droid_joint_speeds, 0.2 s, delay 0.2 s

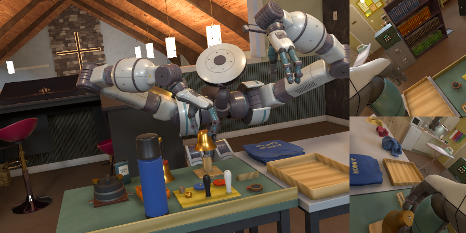R joints 31 119 34 126 122 -50 1, 616 -219 170, 1 0 -100, 69 72 1, 39, tips 20 28 153, 34 86 155, 9 88 155. L joints 160 35 -70 103 84 -106 66, 717 60 343, 0 0 -100, -100 0 0, 119, tips 21 14 152, 30 -130 154, 6 -130 154. Torso joints 137. Base. Camera 1835 -536 483, -97 17 -19, 19 97 -11

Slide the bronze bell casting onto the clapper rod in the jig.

[-0.13, -0.05, -0.16, 0.15, -0.30, 0.23, 0.11, 0.80, 0.000, 0.000, 0.000, 0.000, 0.000, 0.000, 0.000, 0.000, 0.000, 0.00, 0.00, 0.00, 0.00, 0.00, 0.00, 0.00, 0.00, 0.000, 0.000, 0.000, 0.000, 0.000, 0.000, 0.000, 0.000, 0.000, 0.000, 0.000, 0.000, 0.00]
